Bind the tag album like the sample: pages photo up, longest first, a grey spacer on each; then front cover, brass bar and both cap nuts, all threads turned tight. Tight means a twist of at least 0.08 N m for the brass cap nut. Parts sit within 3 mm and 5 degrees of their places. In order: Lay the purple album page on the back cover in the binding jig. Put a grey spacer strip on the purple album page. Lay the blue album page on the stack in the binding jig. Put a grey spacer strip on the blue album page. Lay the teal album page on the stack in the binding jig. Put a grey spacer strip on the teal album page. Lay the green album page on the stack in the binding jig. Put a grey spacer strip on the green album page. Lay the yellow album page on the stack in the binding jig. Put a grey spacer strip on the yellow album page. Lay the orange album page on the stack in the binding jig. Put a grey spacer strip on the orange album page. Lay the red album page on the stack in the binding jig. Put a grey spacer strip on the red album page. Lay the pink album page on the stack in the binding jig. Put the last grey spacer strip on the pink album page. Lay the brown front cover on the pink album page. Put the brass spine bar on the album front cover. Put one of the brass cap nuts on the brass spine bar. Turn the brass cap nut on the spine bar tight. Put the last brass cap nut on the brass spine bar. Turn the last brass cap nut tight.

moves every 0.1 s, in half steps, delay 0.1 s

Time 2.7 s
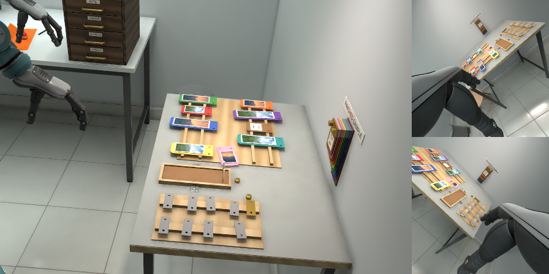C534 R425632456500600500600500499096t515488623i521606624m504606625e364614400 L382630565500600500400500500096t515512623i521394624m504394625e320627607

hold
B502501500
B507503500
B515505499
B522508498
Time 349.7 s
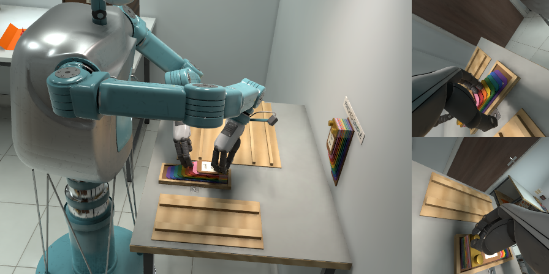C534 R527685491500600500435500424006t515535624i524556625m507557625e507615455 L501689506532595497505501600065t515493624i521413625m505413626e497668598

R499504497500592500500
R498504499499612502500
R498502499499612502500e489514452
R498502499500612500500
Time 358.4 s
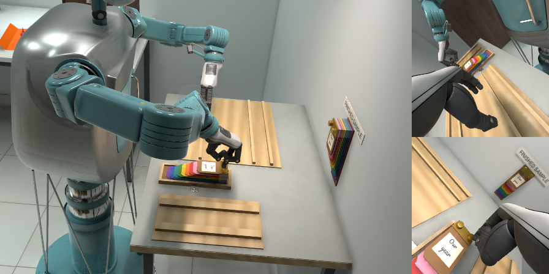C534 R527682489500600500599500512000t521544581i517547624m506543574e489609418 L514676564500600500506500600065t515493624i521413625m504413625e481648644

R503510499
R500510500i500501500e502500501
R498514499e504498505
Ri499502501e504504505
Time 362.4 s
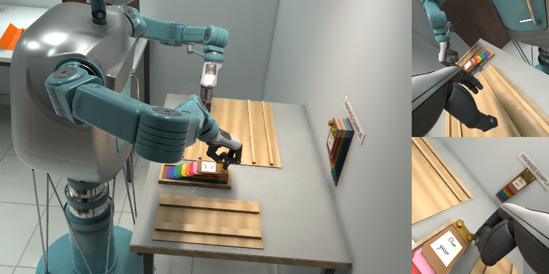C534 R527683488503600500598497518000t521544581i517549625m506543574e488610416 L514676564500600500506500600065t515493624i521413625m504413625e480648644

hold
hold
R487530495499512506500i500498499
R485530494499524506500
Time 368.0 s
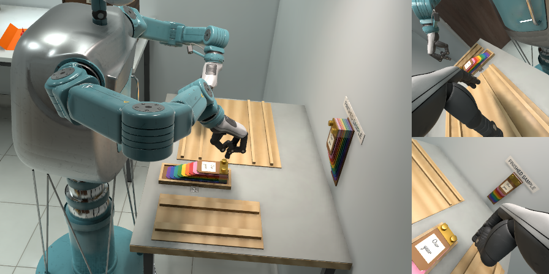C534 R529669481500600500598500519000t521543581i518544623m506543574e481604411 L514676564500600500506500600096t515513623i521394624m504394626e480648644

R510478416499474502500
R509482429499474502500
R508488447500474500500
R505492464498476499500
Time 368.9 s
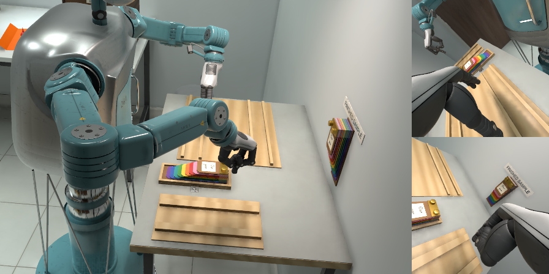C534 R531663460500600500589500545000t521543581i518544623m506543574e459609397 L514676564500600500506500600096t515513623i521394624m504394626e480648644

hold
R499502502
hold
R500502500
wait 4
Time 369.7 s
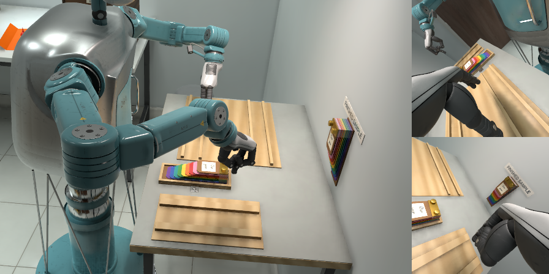C534 R531664460500600500589500545000t521543581i518544623m506543574e459609397 L514676564500600500506500600096t515513623i521394624m504394626e480648644

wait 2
Rt500501501i499503501
Rt500501512i498516505m500500508
Rt497487534i497535506m499509529
Rt495460542i501546503m498537546
Rt495449530i501544498m498560540
Rt497458511i505530496m499554521
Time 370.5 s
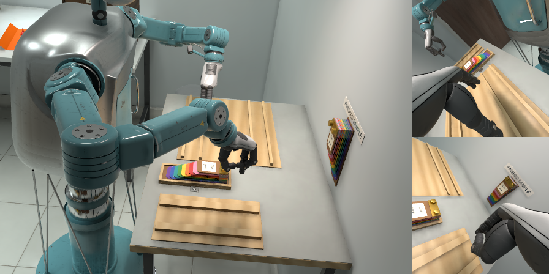C534 R531664460500600500589500545016t518532613i516574629m505552604e459609397 L514676564500600500506500600096t515513623i521394624m504394626e480648644

Rt499477499i504518496m500528504
Rt500491498m500511500
Rt500496499m500504500
hold
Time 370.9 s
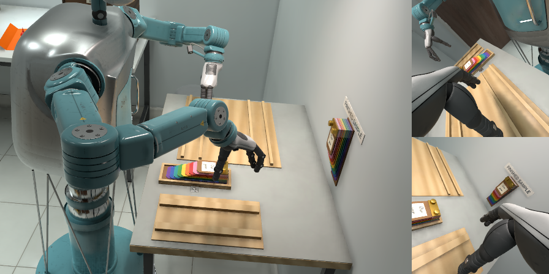C534 R531664460500600500589500545096t515490624i521604625m504604625e459609397 L514676564500600500506500600096t515513623i521394624m504394626e480648644

hold
hold
hold
hold
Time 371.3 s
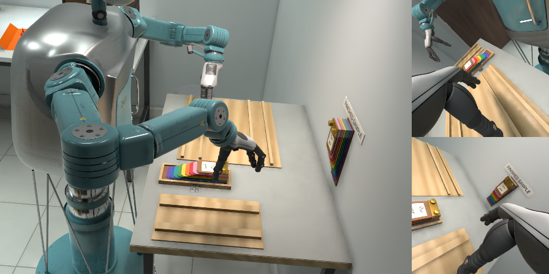C534 R531664460500600500589500545096t515488623i521605624m504606626e459609397 L514676564500600500506500600096t515513623i521394624m504394626e480648644

hold
hold
hold
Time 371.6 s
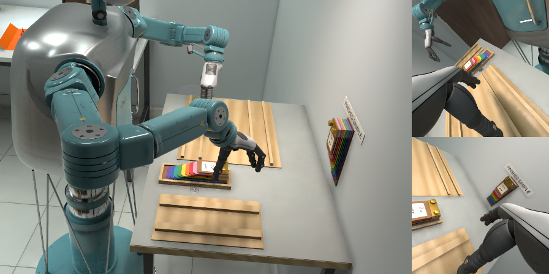C534 R531664460500600500589500545096t515488623i521605624m504606626e459609397 L514676564500600500506500600096t515513623i521394624m504394626e480648644

hold
hold
hold
hold
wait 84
done
